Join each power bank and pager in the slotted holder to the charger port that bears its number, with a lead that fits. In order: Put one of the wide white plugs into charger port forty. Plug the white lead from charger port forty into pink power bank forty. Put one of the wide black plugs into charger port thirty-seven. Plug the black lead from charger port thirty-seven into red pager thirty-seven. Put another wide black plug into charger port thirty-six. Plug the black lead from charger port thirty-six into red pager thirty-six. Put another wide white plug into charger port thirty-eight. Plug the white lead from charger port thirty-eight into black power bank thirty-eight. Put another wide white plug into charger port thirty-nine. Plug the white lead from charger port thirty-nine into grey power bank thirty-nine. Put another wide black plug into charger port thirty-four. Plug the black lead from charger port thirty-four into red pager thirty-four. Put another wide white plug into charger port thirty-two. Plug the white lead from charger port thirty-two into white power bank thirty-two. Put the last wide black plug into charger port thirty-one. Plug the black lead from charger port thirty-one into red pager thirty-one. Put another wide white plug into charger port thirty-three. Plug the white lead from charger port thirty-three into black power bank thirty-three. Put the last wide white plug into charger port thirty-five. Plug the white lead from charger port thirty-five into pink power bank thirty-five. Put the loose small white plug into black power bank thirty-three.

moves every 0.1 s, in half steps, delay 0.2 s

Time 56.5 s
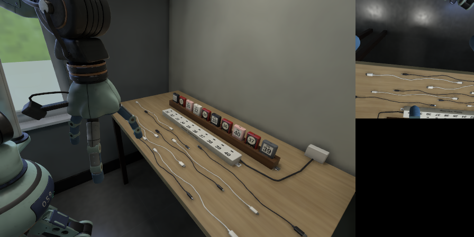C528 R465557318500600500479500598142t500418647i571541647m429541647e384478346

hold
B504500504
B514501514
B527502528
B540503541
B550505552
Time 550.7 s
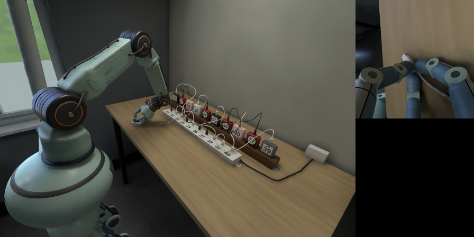C528 R442634481430571511570571489005t500490647i510503646m490503646e460516436

Rt500502499i495501501m505501501
R497508500i496502500m500504500
Rt500511495i491499496m509499496
Ri491499495
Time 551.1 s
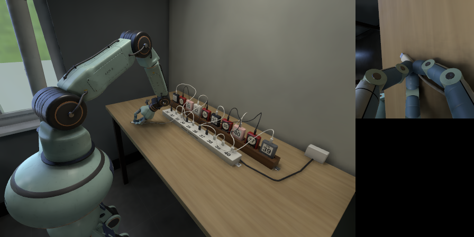C528 R442634481430571511570571489001t500490648i507500647m492500646e460516436

hold
Ri492499496
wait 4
R497500500
R497492500
R499484501
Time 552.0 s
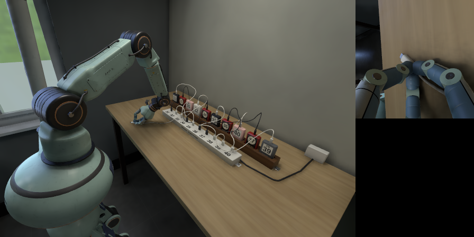C528 R442634481430571511570571489000t500491648i507501646m493501646e460516436

R500476500
R501468499
R500458500
R500452500
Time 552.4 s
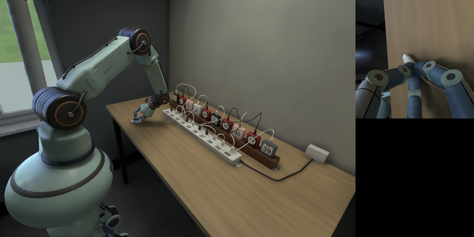C528 R442630481430571511570571489000t500494647i506503647m493504647e459513435

R500452500
R500470500
hold
R500500500
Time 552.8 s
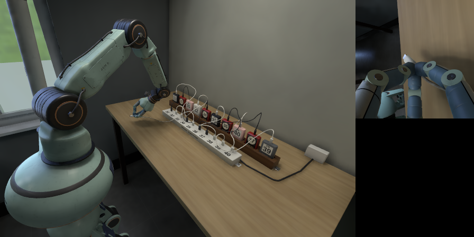C528 R442620481430571511570570489000t500494648i506503647m493504647e457506432

hold
R500506500
R500532500
R500558500
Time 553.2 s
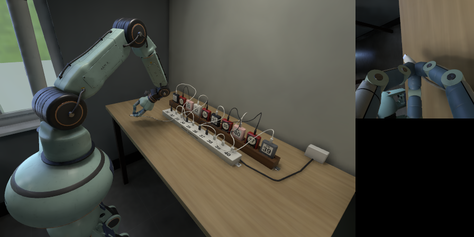C528 R442621481430571511570571489000t500494648i506503647m493504647e457506431

R500558500
R500542500
R500528500
R500518500
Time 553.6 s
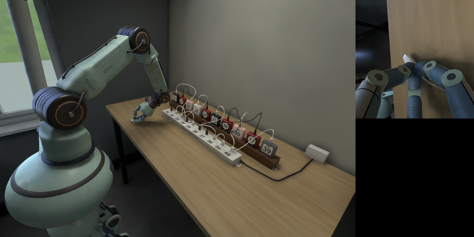C528 R442630481430571511570571489000t500494648i506503647m493504647e459512435

hold
R500502500
hold
hold
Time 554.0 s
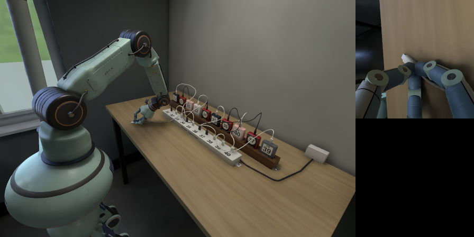C528 R442634481430571511570571489000t500494647i506503647m494503647e460515436

Rt500506496i493496496m506497496
R500502500t500500498i498499498m501500498
Rt500494499i504503499m495503500
Rt500492500i506504500m493504501
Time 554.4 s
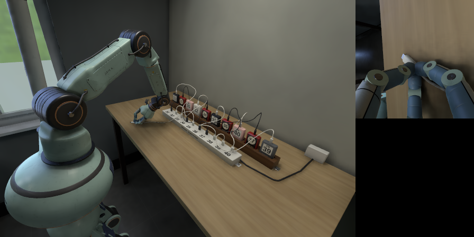C528 R442634481430571511570571489000t500493647i507503647m494503646e460515436

Ri507505500m493504501
Ri506505501m494504501
Ri506505502m495504502
Rm495504502
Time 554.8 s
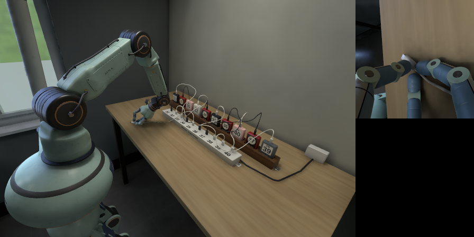C528 R442634481430571511570571489010t500485647i511506645m489505645e460515436

Rm496505502
Ri505505503m496505502
Rm496505502
hold
R500506500i505505503
R500508500m496505503
R500510500i505506503m496506503
Ri505507503
Rm496508503
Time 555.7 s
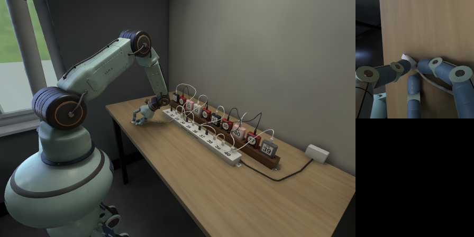C528 R442634481430571511570571489013t500485647i513506646m487506646e460515436

Ri505509504
Rm496509504
R494506503i505510504m496510504
R490504504
R489506506i505510504m496510504
R492510503i506509504m496509503
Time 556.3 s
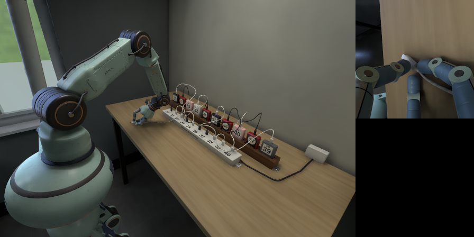C528 R442633481430571511570571489013t500485647i512507646m487507647e460515436

R494512503m496509503
hold
Ri507508504
Ri508509504m497510502
hold
Rt500506500i499500502m504501501
R494514500i498498501m504499500
R496516501t500506499i497498500m505499500
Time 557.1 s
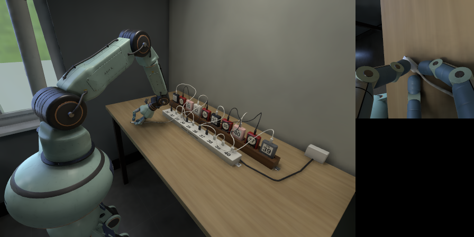C528 R441633481430571511570571489013t500485647i511507646m486507646e459515436

R496512501t500506500i496500501m504500501
Ri497501501m504501501
Rt500501499i496501501m500504501
Ri495500500
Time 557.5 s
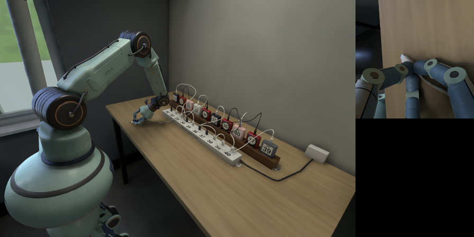C528 R441634481430571511570571489002t500491648i508501646m491501646e459516437

Ri495500500
Ri495500500
R497508500i495500500
Rt500506497i494500497m506501498
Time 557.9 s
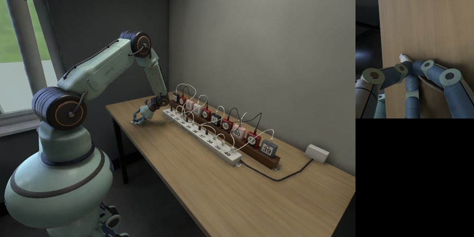C528 R441634481430571511570571489001t500490647i506500646m491501645e460516437

Rt500508496i492499495m508500497
hold
Rt500507497i492499496
R497502500
R497496500
R497488500
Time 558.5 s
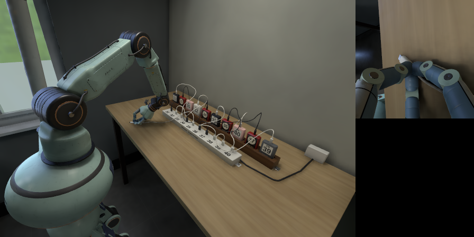C528 R441635481430571511570571489000t500491647i505499646m491500645e460516437

R497480500m507499497
R500472500
R500462500
R500454500
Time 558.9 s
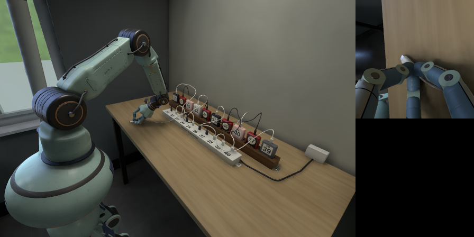C528 R440632482430571511570571489000t500492647i505502647m492503646e459514436

R499450499
R499460499
R500480500
hold
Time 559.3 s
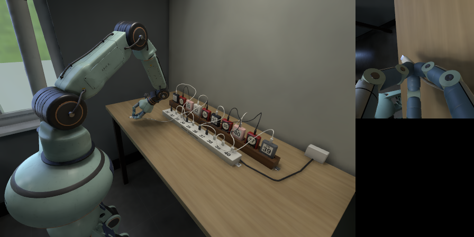C528 R440623481430571511570570489000t500492647i505502647m492503646e456507433

hold
R500500500
hold
R503496500501500499500
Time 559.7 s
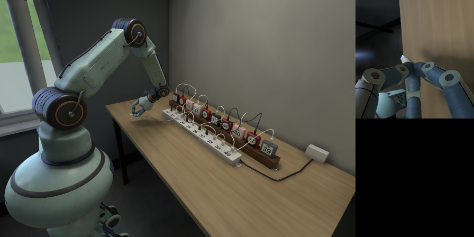C528 R440620481430571511570571489000t500492647i505502647m492503646e456506432

R513478498506494486500
R523458497508490472500
R524448496511488466500
R524450496511488466500
R528450497510486465500
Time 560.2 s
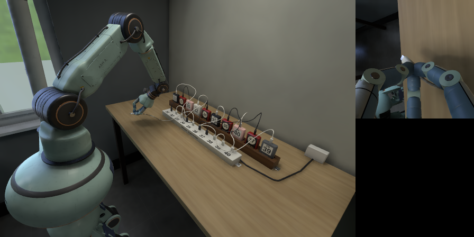C528 R443616481438577511577563494000t500492647i505502647m492503646e453500428

R531450497508486466500
R531452500508488466500
R535452501510488465500
R541454507510488465500
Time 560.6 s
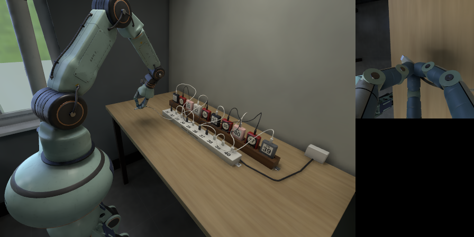C528 R451604480461591513592538508000t500492647i505502647m492503646e443485417

R547456510510488465500
R551460514510486465500
R558460518510486465500
R565462522511488466500
